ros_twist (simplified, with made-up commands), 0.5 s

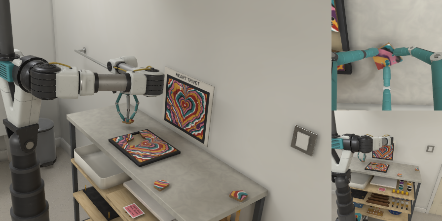R 542 -34 53, 0 1 -100, 59 81 1, 35, tips 0 -25 198, 19 10 198, -22 13 199. Base. Camera -524 -1295 792, 68 63 -38, 70 -71 6

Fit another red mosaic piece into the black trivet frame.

twist: {linear: {x: -0.057, y: -0.179, z: -0.013}, angular: {x: -0.01, y: 0.00, z: -1.07}}
gripper: {position: 0.020}
thumb: {thumb_x: 0.000, thumb_y: 0.000, thumb_z: 0.000}
index: {index_x: 0.000, index_y: 0.000, index_z: 0.000}
middle: {middle_x: 0.000, middle_y: 0.000, middle_z: 0.000}
cmd_vel: {linear: {x: 0.000, y: 0.000}, angular: {z: 0.000}}
